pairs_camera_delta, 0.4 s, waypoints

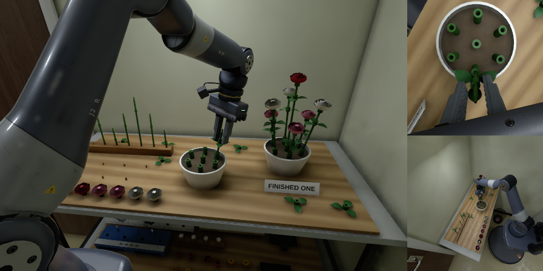R 52 6 670, -15 90 41, -65 -40 64, 25. Base. Camera 477, -4 -88 -48

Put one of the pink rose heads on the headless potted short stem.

position x=+6 y=-46 z=-21 rotation rx=+0.1 ry=+0.0 rz=-0.1 | base forward=+0 left=+0 turn_left=+0.0
